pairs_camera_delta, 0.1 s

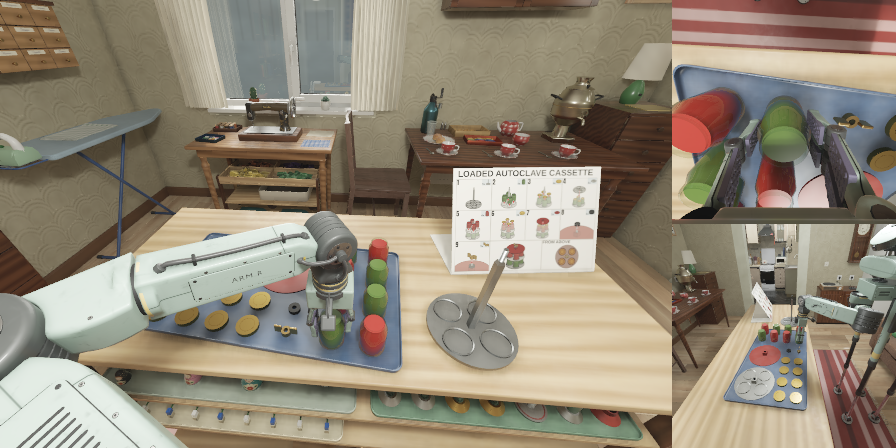R -10 214 570, 0 77 64, -100 -2 3, 56. Base. Camera 560, 0 -82 -57

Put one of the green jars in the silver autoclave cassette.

position x=+0 y=-12 z=-8 rotation rx=+0.0 ry=+0.0 rz=+0.0 grip=-9 | base forward=+0 left=+0 turn_left=+0.0
